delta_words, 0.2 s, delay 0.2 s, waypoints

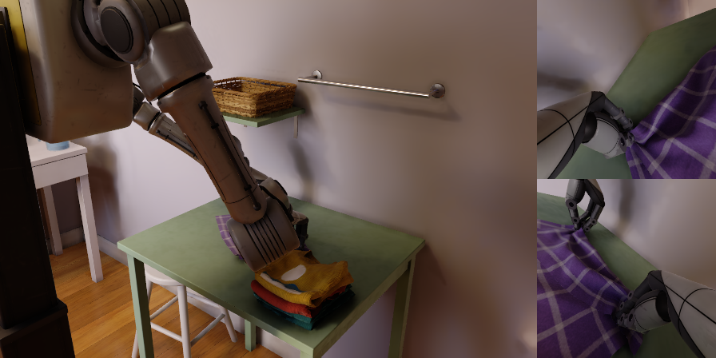R 61 645 1120, 2 100 3, 61 -3 79, 0, tips 18 45 135, 25 54 136, 7 51 135, -11 51 132. L -28 637 1368, -4 100 -1, -96 -4 -28, 0, tips 19 -51 131, 27 -62 136, 5 -58 135, -11 -53 131. Base. Camera 662, 0 36 93, 100 0 0

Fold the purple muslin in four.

R down 1 away 1t504532485i495482492m499491496r500500500 L right 1 up 1 cw 1 tipright 1t502481491i495520492m501507496r500499500 B500501500
